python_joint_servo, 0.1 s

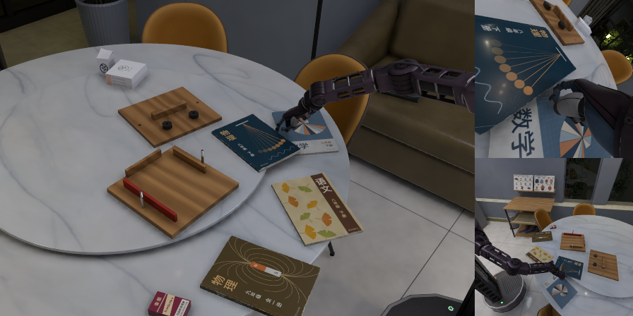R joints 57 63 -80 51 71 -39 37, 504 -555 6, -8 6 -99, 77 -62 -10, 0, tips 28 65 80, 24 93 102, 4 34 54, -8 31 49, -19 31 46. Torso joints 657. Base. Camera 798 809 1020, -6 -77 -63, -100 6 2
arm.servo_j([1.003, 1.108, -1.393, 0.885, 1.241, -0.684, 0.646])
arm.gripper.move(0.000)
arm.move_thumb(0.028, 0.065, 0.080)
arm.move_index(0.024, 0.093, 0.102)
arm.move_middle(0.004, 0.034, 0.054)
arm.move_ring(-0.008, 0.031, 0.049)
arm.move_little(-0.019, 0.031, 0.046)
torso.move(0.657)
base.move(0.000, 0.000, 0.000)

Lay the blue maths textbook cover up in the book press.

arm.servo_j([0.969, 1.074, -1.388, 0.829, 1.252, -0.643, 0.630])
arm.move_thumb(0.028, 0.066, 0.080)
arm.move_ring(-0.009, 0.032, 0.050)
arm.move_little(-0.018, 0.031, 0.046)
